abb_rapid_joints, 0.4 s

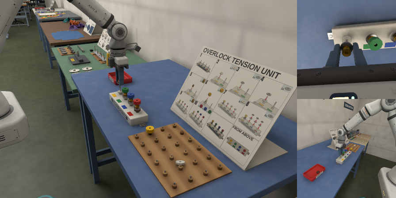R joints 12 30 104 0 47 -1, 571 -106 98, -1 0 -100, -19 -98 0, 27. Torso joints 530. Camera 79 -982 497, 54 72 -44, 80 -60 -1
MoveAbsJ [11.8,29.5,104.1,0.2,46.9,-1.1], vmax, fine, tool0;
g_MoveTo 27.3;
Set_torso [530.0];

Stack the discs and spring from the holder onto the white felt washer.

MoveAbsJ [11.8,29.7,104.2,0.3,46.6,-1.2], vmax, fine, tool0;
g_MoveTo 21.4;
